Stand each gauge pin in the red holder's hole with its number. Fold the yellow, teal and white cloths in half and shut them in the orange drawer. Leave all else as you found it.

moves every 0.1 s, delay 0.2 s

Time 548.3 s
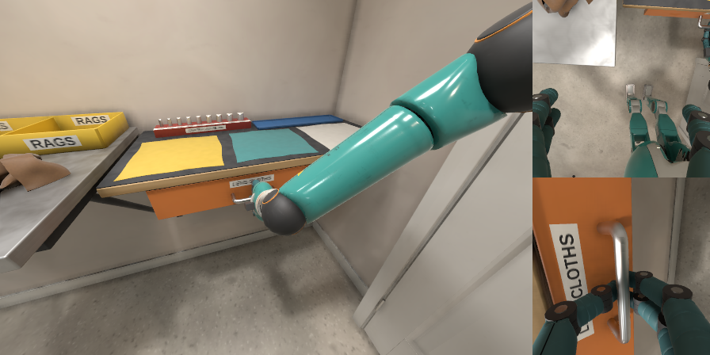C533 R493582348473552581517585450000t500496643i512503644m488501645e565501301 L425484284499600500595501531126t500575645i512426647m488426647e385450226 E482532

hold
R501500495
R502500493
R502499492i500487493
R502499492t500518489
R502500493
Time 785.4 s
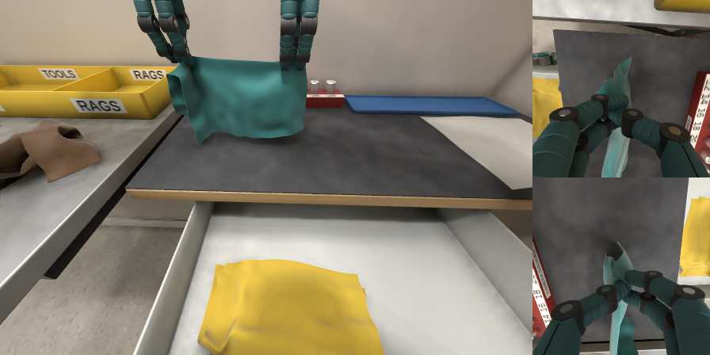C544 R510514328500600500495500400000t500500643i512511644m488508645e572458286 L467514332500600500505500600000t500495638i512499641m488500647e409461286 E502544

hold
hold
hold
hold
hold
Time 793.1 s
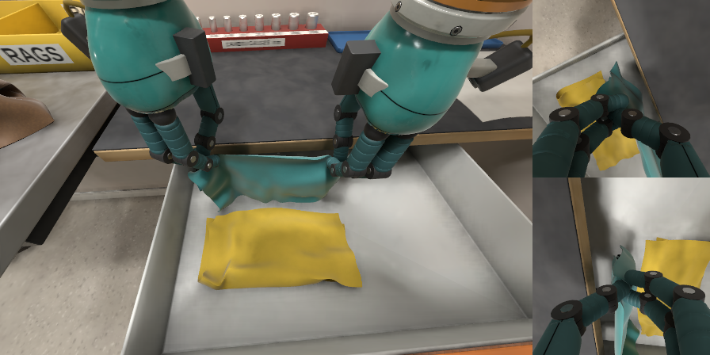C556 R522546289499599515508515402000t500500642i512512644m488508645e596475288 L478546288500600503540498592000t500495638i512499642m488501646e405480278 E496556

R501512488 L500511489501500500500
R501511488499500500500 L501511488
R501510488498500500500 L501511488501500500500
R501510488 L501510488
R501510488499501500500 L501510487501500500500
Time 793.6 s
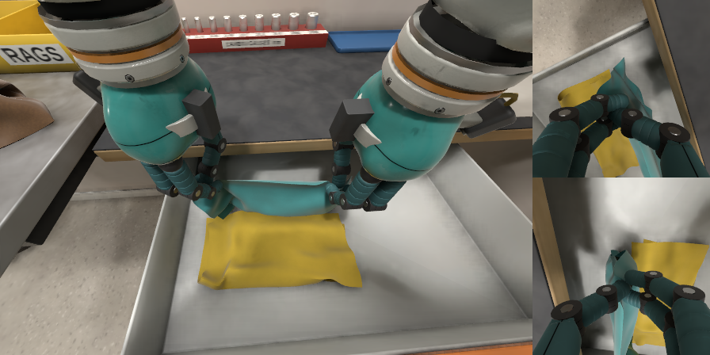C556 R522553283499599514508514401000t500500642i512512644m488508645e595480287 L479552282500600504540496591000t500495638i512499642m488501646e405484276 E496556

R501510487498501500500 L501510487
R501510488498500500500 L500510487501500500500
R501510488 L500509488
R501510487499500500500 L501510488e503506499
R501509487498500500500 L501510488
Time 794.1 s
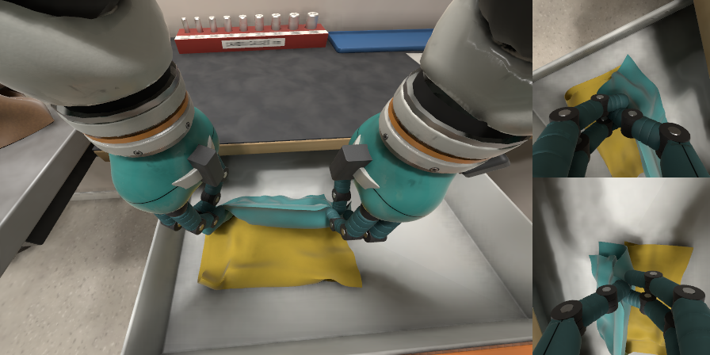C556 R523558276499599511507511401000t500500642i512512644m488508645e595485285 L479557275500600506540494591000t500495638i512499642m488501646e405489275 E496556

R501510488498500500500 L501509487
R500510488498500500500 L500509487
R501510487 L500510487500500501500
R501510488498500499500 L501510488
R501509488 L501509488
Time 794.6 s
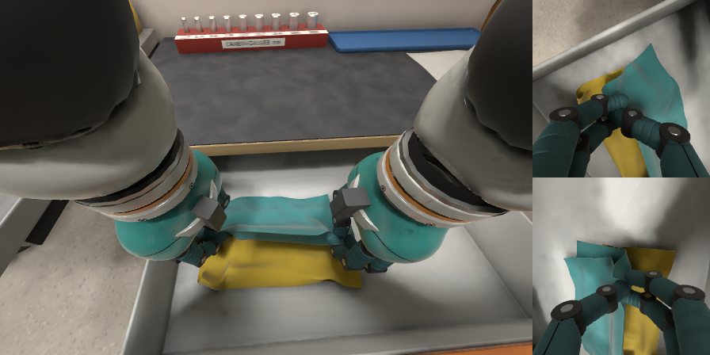C556 R523563269499600508507508401000t500500642i512512644m488508645e595490284 L480563268500600506540494591000t500495638i512499642m488501646e406493273 E496556

R501509488499500500500 L501508487
R501508488 L501508488499500500500
R501506490499500500500 L500506491
R501504494 L500504494
R500503497 L500503496
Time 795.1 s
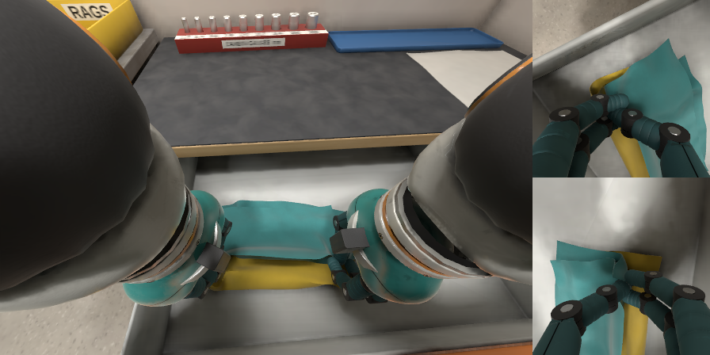C556 R524569262500600506507506400000t500500642i512512644m488508645e594495282 L480567261499600506540495591000t500495638i512499642m488501646e408499271 E496556

R500502498
hold
hold
hold
Rt500522485i500484493m500480490 Lt500488491i500510494m500521486
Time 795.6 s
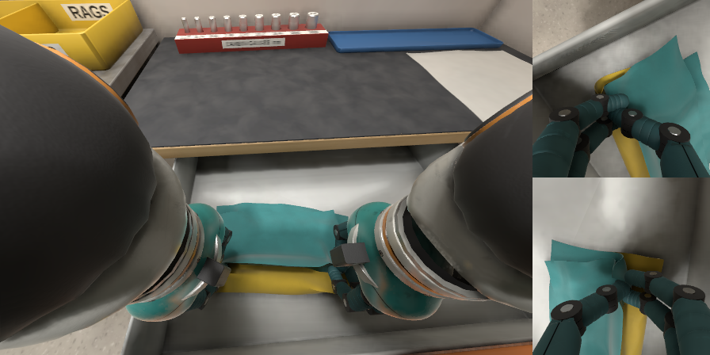C556 R524570260500600505507505400000t500500642i512512644m488508645e594497281 L480569259499600505540495591000t500495638i512499642m488501646e408500271 E496556

Rt500506495i500493498m500492496 Lt500502500i500499500m500505494
Rt500486502i500504502m500507501 Lt500520506i500486504m500486499
Rt500479503i500508502m500512501 Lt500526508i500481505m500483500
Rt500478503i500510502m500514501 Lt500531509m500477501
Rt500487502i500507501m500509501 Lt500531509m500478502
Rt500496501i500503501 Lt500509502m500491501
Lt500499500m500499500
Rt500501500
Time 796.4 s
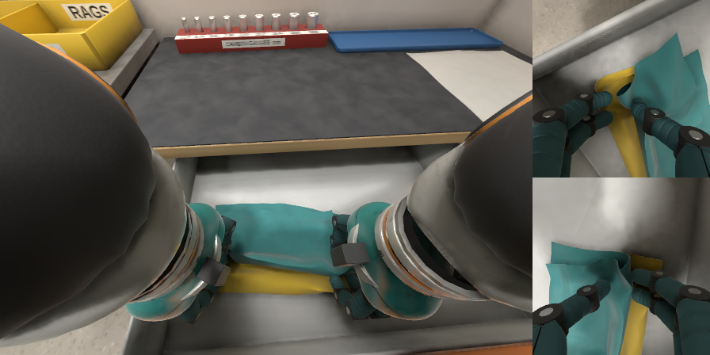C556 R524570260500600505507505400025t500478645i512520646m488520646e594497281 L480569259499600505540495591024t500523645i512481646m488481646e408500271 E496556

Rm500499500 Lm500502500
Lt500498500
hold
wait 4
R500500500499500500500 L500500499499499500500
R500499499497500500500 L500500499497498499500
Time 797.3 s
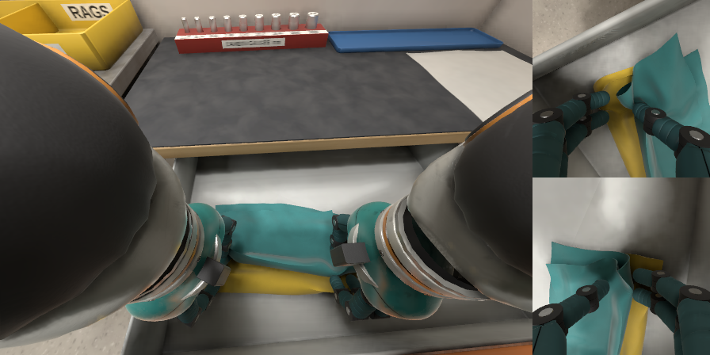C556 R524570260500600505507505400024t500479646i512520647m488520646e594497281 L480569259499600505540495591024t500521646i512480646m488480646e408500271 E496556

R500499498495500500500 L500499499495497499500
R500499498494500500500 L500499498494497500500
R500499497492500499500 L500499497493496500500
R501498496491500499500 L500499497492495500500
R500498495490500500500 L500499496491494499500
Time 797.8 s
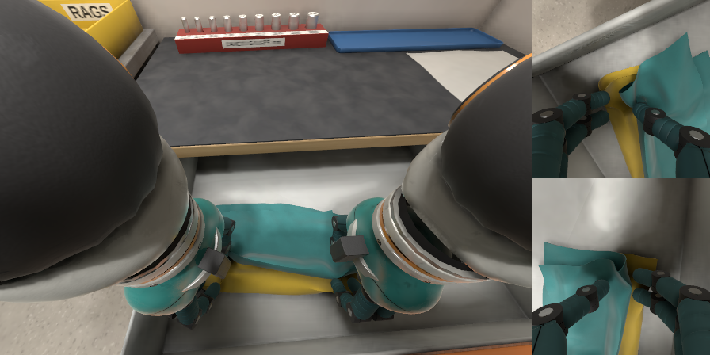C556 R524570259500600497507497400024t500479646i512520647m488520646e594496281 L480568258500600497536502593024t500521646i512480646m488480646e407500270 E496556

R500498495490500500500 L501499495491494499500
R500498495490500499500 L501498496491494500500
R501498494490500499500 L500498496491495501500
R500498494490500500500 L500498495491495501500
R500497493490500500500 L501498494491494501500
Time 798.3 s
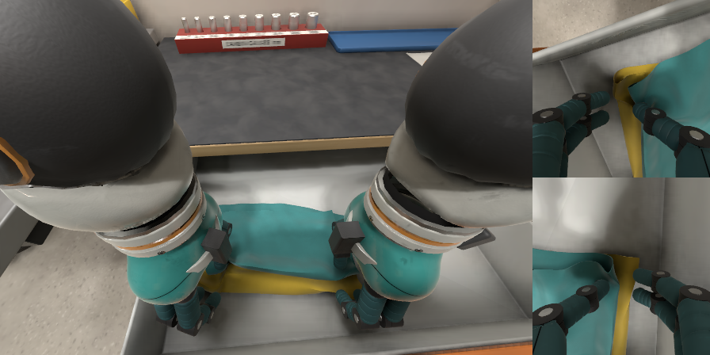C556 R524568256502598478507478403024t500479646i512520647m488520646e595493282 L481568256501598481526518595024t500521646i512480646m488480646e406500269 E496556

R501496493492500499500 L501497494491494501500
R501493495494500499500 L500496495491494500500
R500491497496500500500 L500494496493495501500e498496501
R500490500499500500500 L500491498497496501500
R500489501 L500488500500497501500
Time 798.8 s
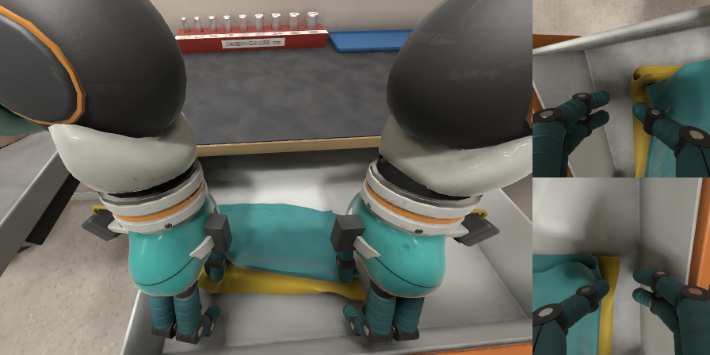C556 R524566252503593464507464407024t500479646i512520647m488520646e595493282 L481566252503594465515534593024t500521646i512480646m488480646e405501268 E496556

R500488500501500500500 L500488500501497502500
R500489501 L500488501501497502500
R500491501501500500500 L500490501501498501500
R500494501 L500493501
R500496501 L500495500500499500500
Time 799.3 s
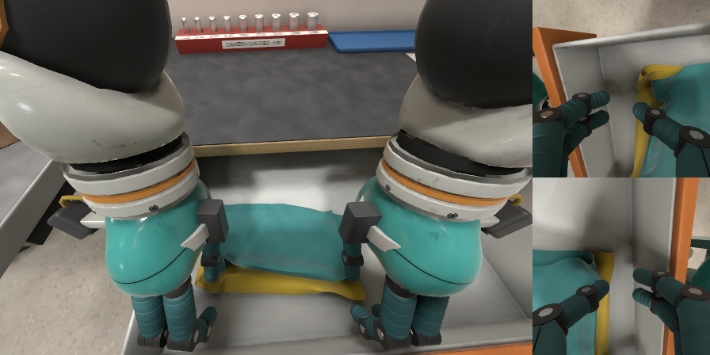C556 R524560253502594465507465407024t500479646i512520647m488520646e596489284 L481560252502594465508535593024t500521646i512480646m488480646e405498270 E496556

R500497500 L500497500500499500500
hold
hold
hold
R500494503502500500500 L500497501501499500500
R500488505503500500500 L500493502502499501500
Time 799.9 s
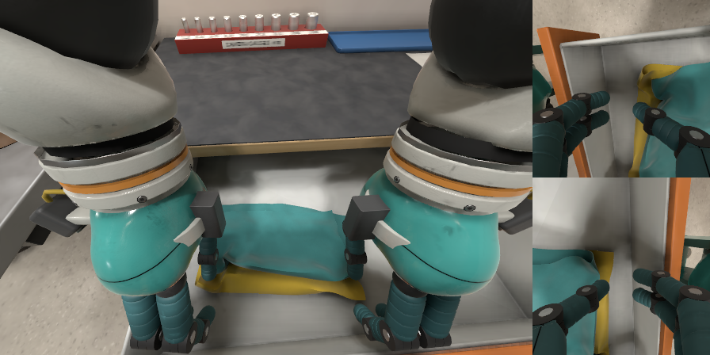C556 R524558253502594465507465406024t500479646i512520647m488520646e596488284 L481558252503594465507534594024t500521646i512480646m488480646e405497270 E496556

R500481507504500500500 L499490503502499501500
R500476510505500500500 L500487504502498501500
R500473516506500501500 L500485505503498501500
R500474520505500501500 L499483506504498501500
R500478526504500500500 L498483507504498501500
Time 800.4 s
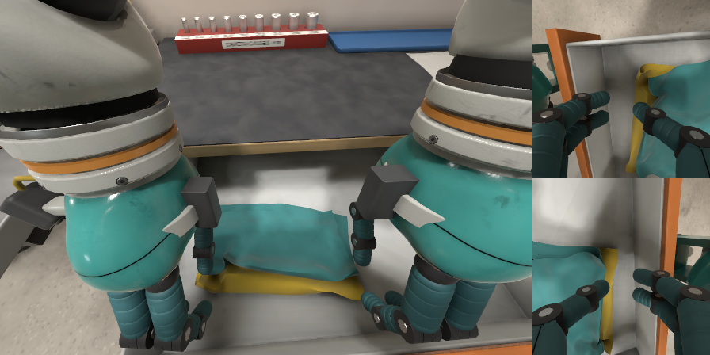C556 R524550256502596472507472404024t500479646i512520647m488520646e596482286 L481554254502595468504532595024t500521646i512480646m488480646e404495272 E496556

R500481530504500500500 L497484507503498501500
R500483531503500500500 L496484508503498501500
R500484531502500500500 L495485509503498501500
R502486532502500500500 L494487511503498501500
R504488533503500500500 L493488511504498500500
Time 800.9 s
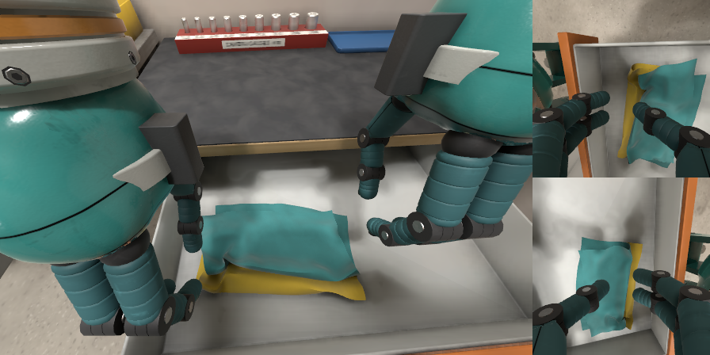C556 R524538271501598479507479402024t500479646i512520647m488520646e598472287 L479545258502597475500525597024t500521646i512480646m488480646e403489274 E496556

R506492533 L492488511504498500500
R509496534 L492488512503499501500
R512499534 L492489512503499501500
R513500533500500500500 L491490512503498500500
R513500533 L491489512502498500500
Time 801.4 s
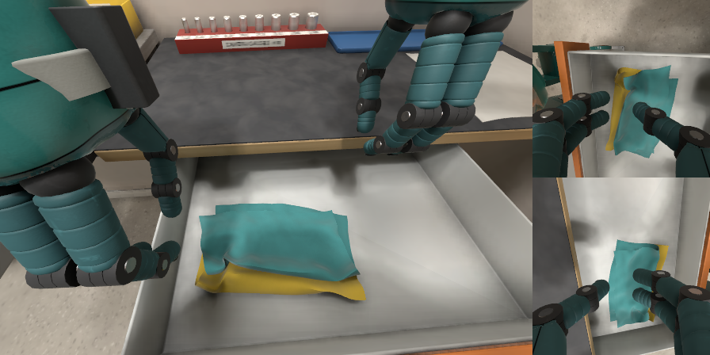C556 R527533289501598482507482402024t500479646i512520647m488520646e600466287 L475538264502598482497518598024t500521646i512480646m488480646e400482274 E496556

R513500533499500500500 L491489512502499501500
R513500533e498496502 L491490512503499501500
R513500533e496496503 L490491512503499500500
R514500532e496498502 L488492512503499500500
R516501530 L487493512
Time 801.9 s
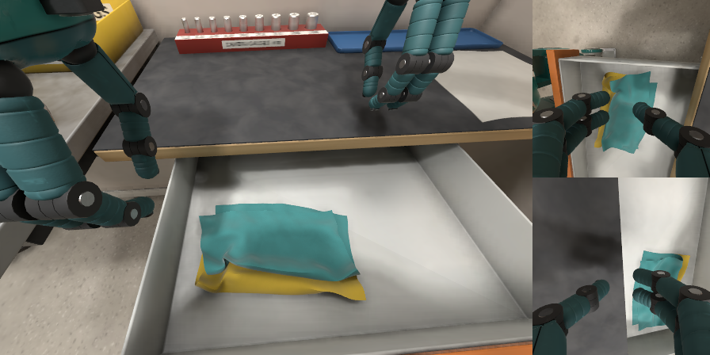C556 R534533308501598481507481402024t500479646i512520647m488520646e600465287 L470532271501599487494513599024t500521646i512480646m488480646e395477273 E496556

R521501527500500500500 L487494511502500501500
R525502523 L487496511502500501500
R529501520 L486496511502500500500
R531500518500500499500 L485497510502500500500
R531500517 L485497510502500500500
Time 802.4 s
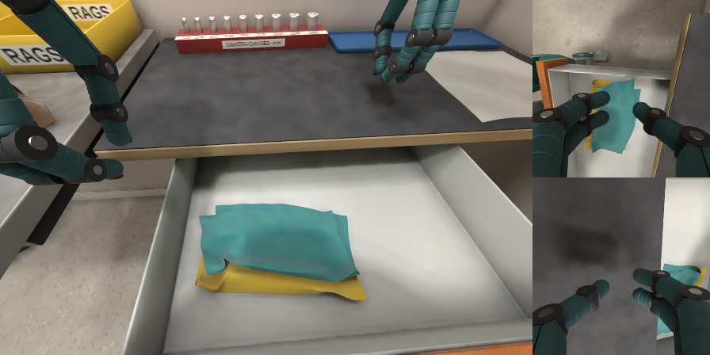C556 R544533324501598480507480402024t500479646i512520647m488520646e600465287 L463528277500600491493509599024t500521646i512480646m488480646e390472269 E496556

R531501516499500500500 L485497511502500500500
R532501515 L485498511502500500500
R533501514 L485498511502500500500
R534501510e508496495 L486497510502500500500
R535501507e510495494 L486496510502500501500
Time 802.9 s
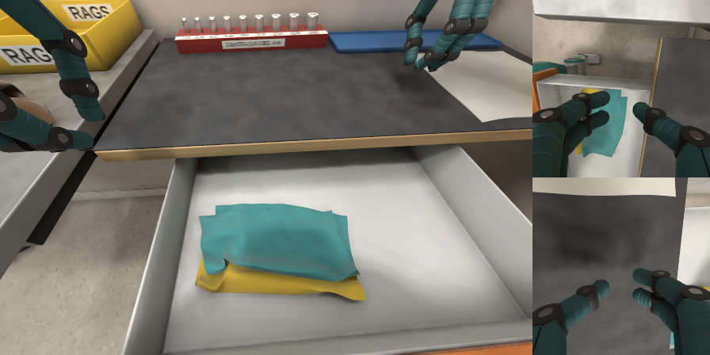C556 R562534334501598479507479402024t500479646i512520647m488520646e603465285 L455527283501600495493505600024t500521646i512480646m488480646e383469264 E496556

R535500504 L485497510502500501500
R534501502 L486497510502500500500
R530500501 L487497509
R524500501 L490498507501500500500
R517500501 L493499505
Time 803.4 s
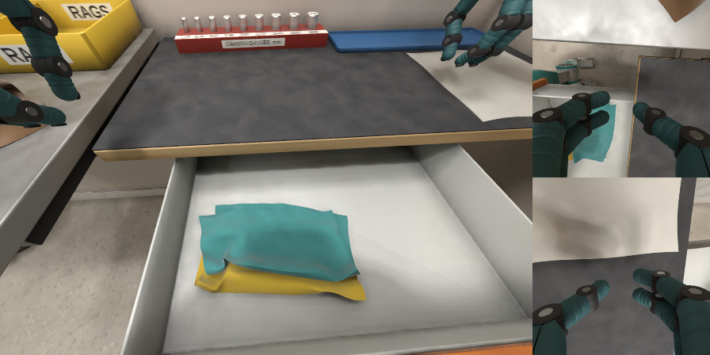C556 R581534337501598479507479402024t500479646i512520647m488520646e609464281 L447525289500600498493502600024t500521646i512480646m488480646e378466259 E496556

R511500500 L496499504
R505501500 L498500502
L499500500501500500500
hold
L500500500
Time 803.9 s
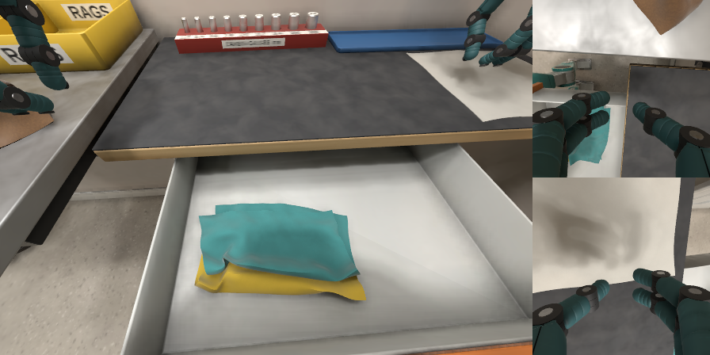C556 R589534338501598479507479402024t500479646i512520647m488520646e611464279 L443524292500600499493501600024t500521646i512480646m488480646e377465258 E496556

hold
hold
R500502500
R500504501
R501507501
R501509501
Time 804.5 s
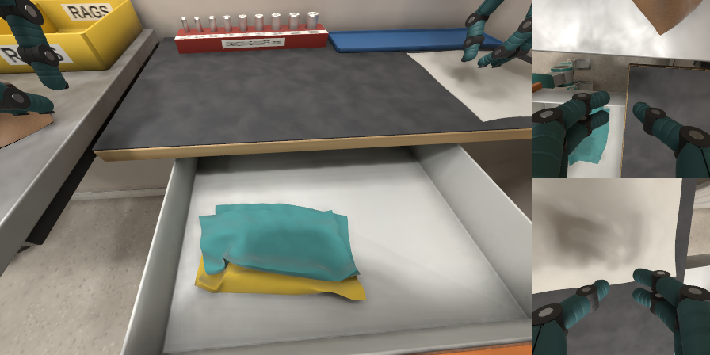C556 R589535338502598479507479402024t500479646i512520647m488520646e611464279 L443524292500600500493500600024t500521646i512480646m488480646e377465257 E496556

R501511502
R501512502
R501511501
R500509500
R500506500
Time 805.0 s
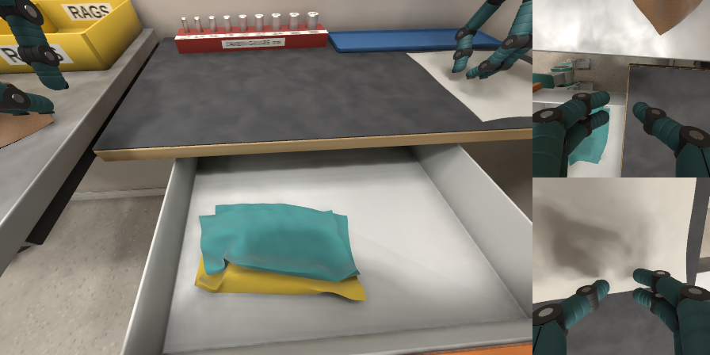C556 R590540339502598479507479402024t500479646i512520647m488520646e610467280 L443524292500600500493500600024t500521646i512480646m488480646e377465257 E496556

R500504500
hold
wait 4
R500501500
R500502500
hold
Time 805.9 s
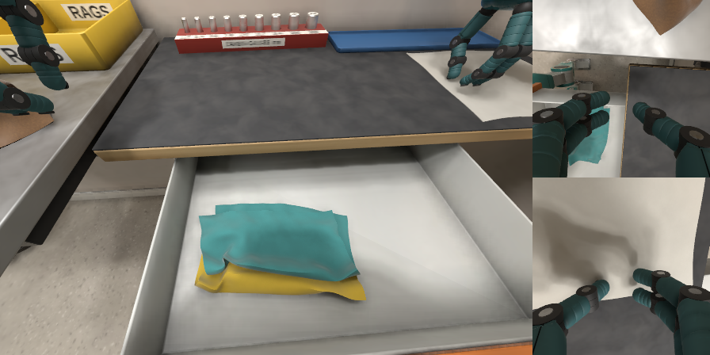C556 R590543339502598479507479402024t500479646i512520647m488520646e609468280 L443524292500600500493500600024t500521646i512480646m488480646e377465257 E496556

R500501500
R500501500
R500502499
hold
hold
R499502499
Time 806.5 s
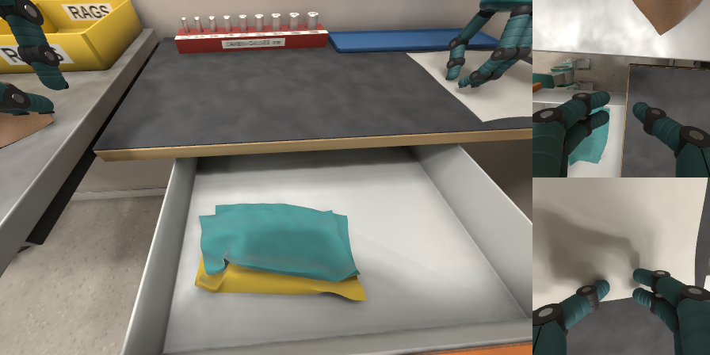C556 R590543339502598480507480402024t500479645i512520647m488520646e609469280 L443524292500600500493500600024t500521646i512480646m488480646e377465257 E496556

R497502499
R493501498
R489501498
R487501498
R485501498
R484501498
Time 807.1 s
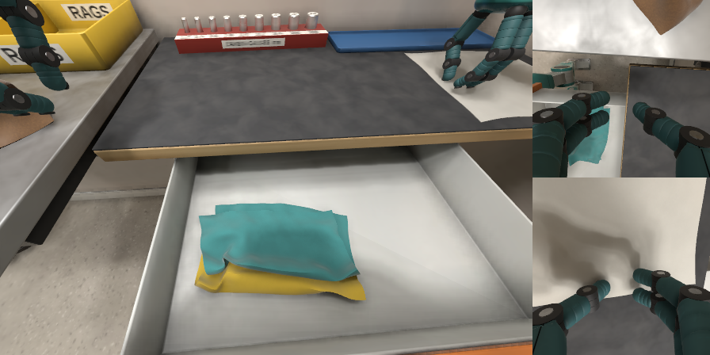C556 R587544338502598480507480402023t500480645i512520647m488520646e609469281 L443524292500600500493500600024t500521646i512480646m488480646e377465257 E496556

R484501498t500498500
R484501498
R484501498t500498501
R485501499
R485501499t500498501
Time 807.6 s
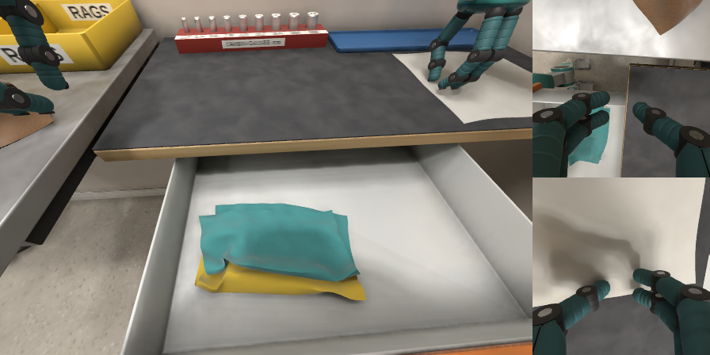C556 R579544337502598480507480402024t500479645i512520647m488520646e607469282 L443524292500600500493500600024t500521646i512480646m488480646e377465257 E496556

R484501498
R483501498
R484501498
R485501498
R486501498t500498501
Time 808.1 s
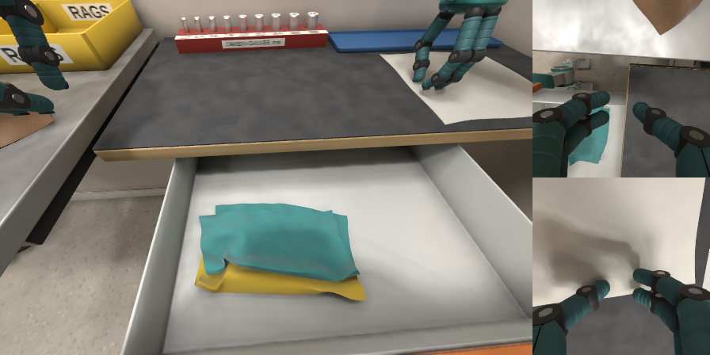C556 R571543336502598480507480402024t500479645i512520647m488520646e605470283 L443524292500600500493500600024t500521646i512480646m488480646e377465257 E496556

R487501498
R490501499t500498501
R494502499
R496502499
hold
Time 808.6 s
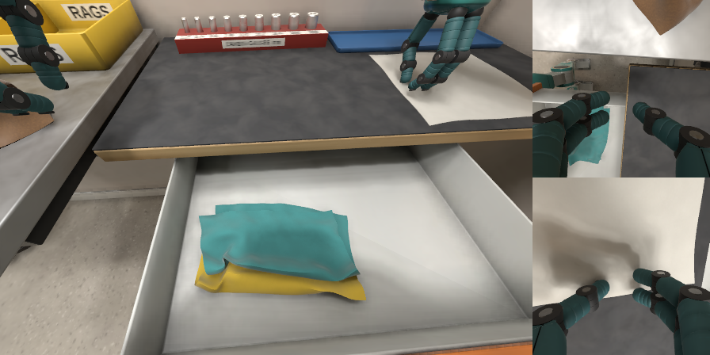C556 R565543336502598480507480402024t500479646i512520647m488520646e603471285 L443524292500600500493500600024t500521646i512480646m488480646e377465257 E496556

hold
hold
R497501499
R494501499
R490502499
R486502499
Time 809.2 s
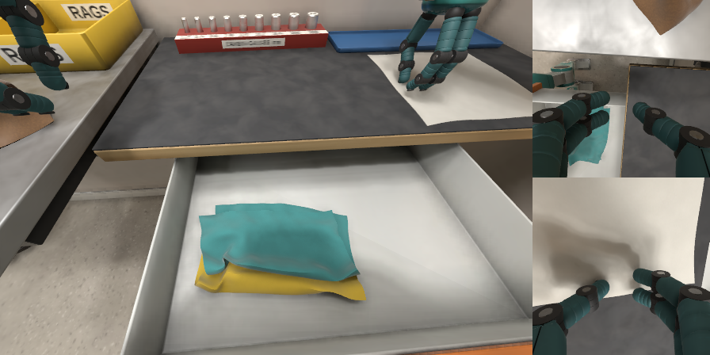C556 R564543335502598480507480402024t500479646i512520647m488520646e602471285 L443524292500600500493500600024t500521646i512480646m488480646e377465257 E496556

R482501499
R480501498
R479501498
R479501498
R480501499t500498500
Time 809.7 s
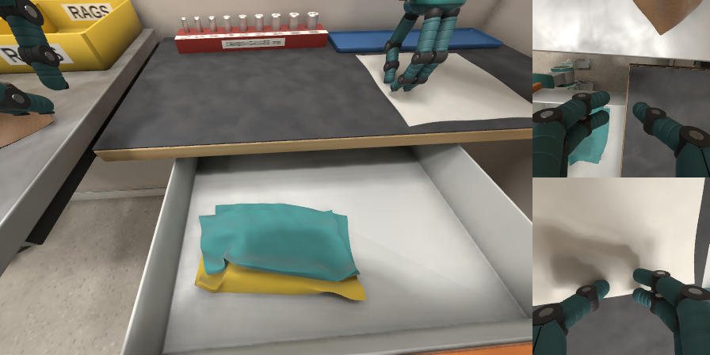C556 R556543335502598480507480402024t500479646i512520647m488520646e599472287 L443524292500600500493500600024t500521646i512480646m488480646e377465257 E496556

R479501499
R479501498
R480501498
R480501499
R480501499
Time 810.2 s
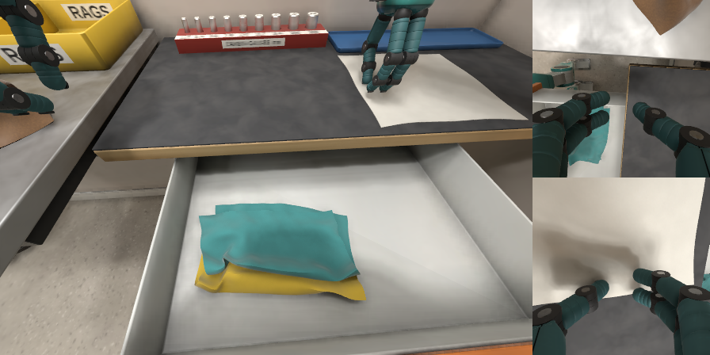C556 R545543334502598480507479402025t500478645i512520647m488520646e593473290 L443524292500600500493500600024t500521646i512480646m488480646e377465257 E496556

R480501499
R480501499t500499501
R479501499
R480501498
R480501498
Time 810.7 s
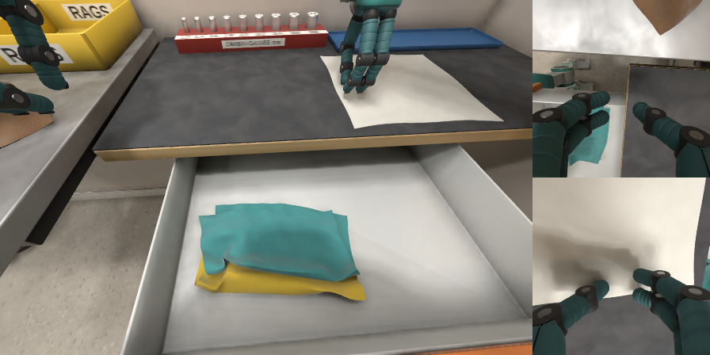C556 R534543333502598479507479402025t500479645i512520647m488520646e586474292 L443524292500600500493500600024t500521646i512480646m488480646e377465257 E496556

R480501499
R480501499
R480501499
R480501499
R479501498
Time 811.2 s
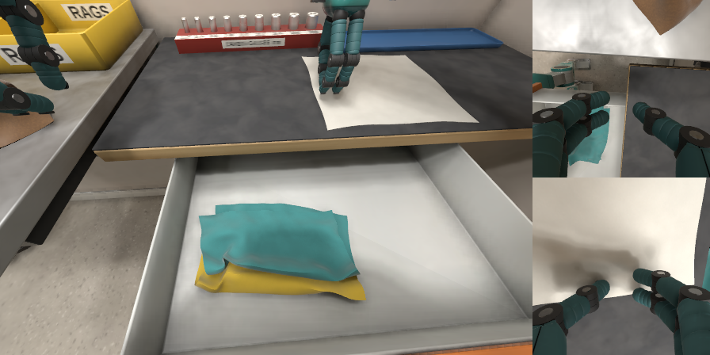C556 R523543332502598479507479402024t500479646i512520647m488520646e578475294 L443524292500600500493500600024t500521646i512480646m488480646e377465257 E496556

R480501498
R480501499
R480501499
R480501499
R480501498
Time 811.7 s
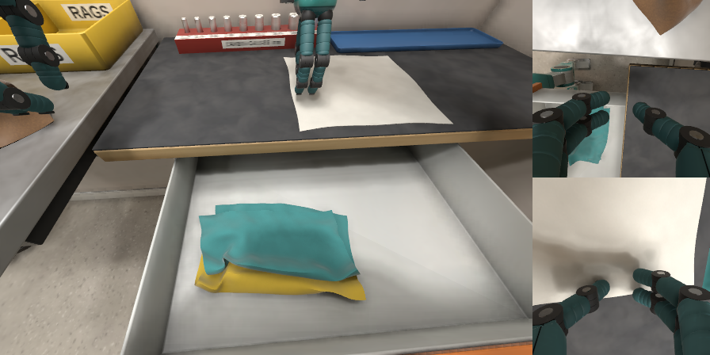C556 R512543331501598479507479402024t500479646i512520647m488520646e570476296 L443524292500600500493500600024t500521646i512480646m488480646e377465257 E496556

R480501498
R480501499
R480501499
R480501499
R480501499
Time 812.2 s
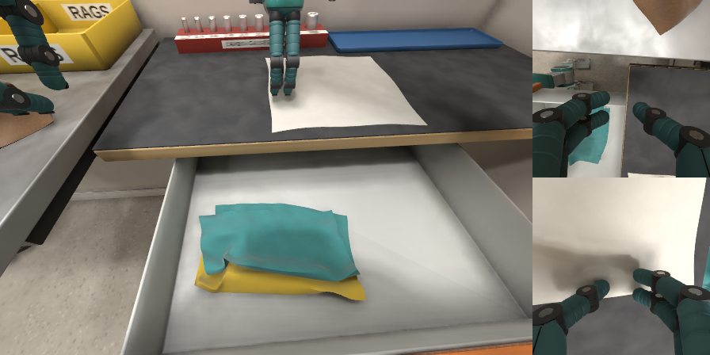C556 R502543331501598479507479402024t500479646i512520647m488520646e560477297 L443524292500600500493500600024t500521646i512480646m488480646e377465257 E496556

R480501499
R480501499
R480501499
R480501498
R480501498
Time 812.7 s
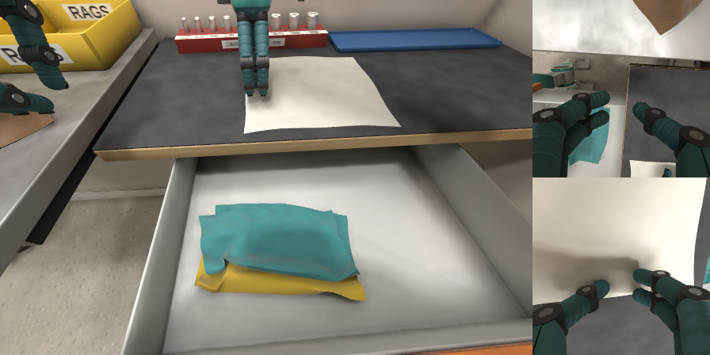C556 R491543330502598479507479402024t500479646i512520647m488520646e549477296 L443524292500600500493500600024t500521646i512480646m488480646e377465257 E496556

R480501499t500498500
R481501499
R481501499
R482501499
R483501499
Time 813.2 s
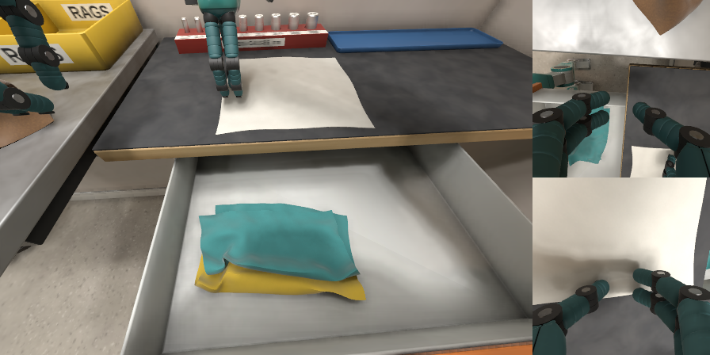C556 R480543329502598479507479402025t500479645i512520647m488520646e538476294 L443524292500600500493500600024t500521646i512480646m488480646e377465257 E496556

R487501499
R492501499
Rt500499501
R499501500
hold
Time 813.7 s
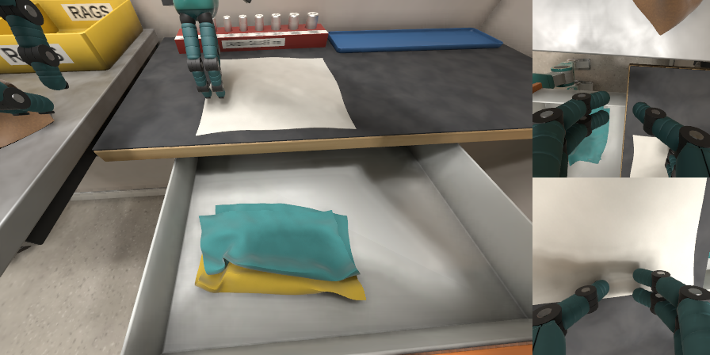C556 R474543328502598479507479402025t500479645i512520647m488520646e527475290 L443524292500600500493500600024t500521646i512480646m488480646e377465257 E496556

hold
R500497500501500500500t500494501i500504500m500505500 Lt500504500i500496500m500496500
R502492500t500493501 Lt500505500
R507487501502500500500t500495500 Lt500504500i500496500
R510485501502500500500t500499499
R516489502502500500500
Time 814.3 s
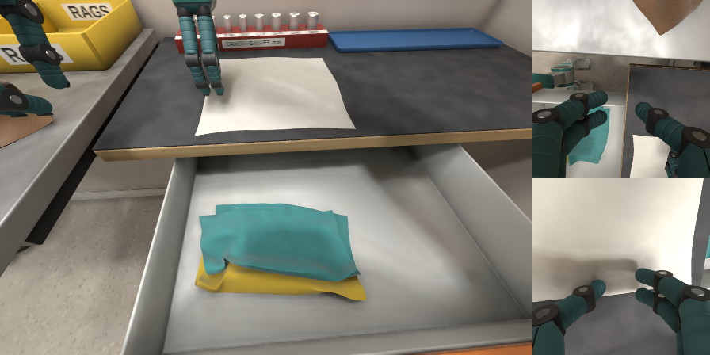C556 R474541328502598481507481402033t500474646i512523647m488523646e529475291 L443524292500600500493500600030t500525646i512477647m488477646e377465257 E496556

R521493502503499500500 L500501501
R525496502503500500500t500501500 L502502506
R525497502502500500500 L504503512
R524497502502500500500 L507504519
R524498502502500500500 L508505525
